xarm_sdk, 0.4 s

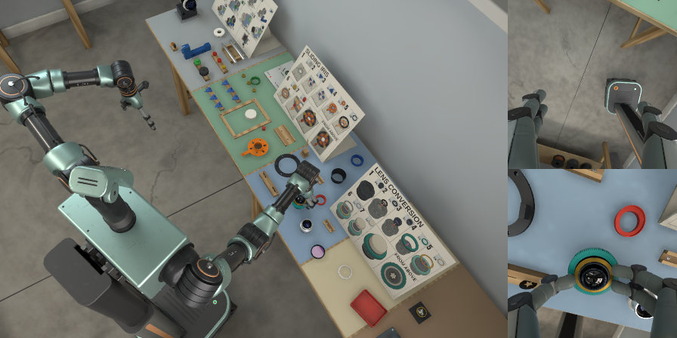R 616 -213 48, 0 0 -100, 1 -100 0, 44, tips 0 -30 130, 12 32 131, -12 31 131. L 396 423 274, 0 0 -100, 0 -100 0, 126, tips 0 75 145, 12 -74 147, -12 -74 147. Base. Camera -11 -474 1535, 36 29 -88, 65 -76 1
right.set_servo_cartesian([616.4, -212.8, 47.8, 180.0, 0.0, 0.8])
right.set_gripper_position(298)
right.move_thumb(0.0, -29.8, 130.1)
right.move_index(11.5, 31.7, 130.9)
right.move_middle(-11.5, 31.4, 131.0)
left.set_servo_cartesian([395.7, 423.4, 273.7, 179.9, 0.1, 0.0])
left.set_gripper_position(850)
left.move_thumb(0.0, 75.1, 145.4)
left.move_index(11.5, -74.1, 146.5)
left.move_middle(-11.5, -74.1, 146.5)
base.move(0.0, 0.0, 0.0)

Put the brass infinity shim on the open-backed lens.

right.set_servo_cartesian([616.2, -212.8, 47.8, 180.0, 0.0, 0.8])
right.set_gripper_position(338)
right.move_thumb(0.0, -33.0, 129.3)
right.move_index(11.5, 34.6, 134.9)
right.move_middle(-11.5, 34.3, 135.0)
left.set_servo_cartesian([395.6, 423.5, 273.7, 180.0, 0.1, 0.0])
base.move(0.0, -0.1, 0.0)
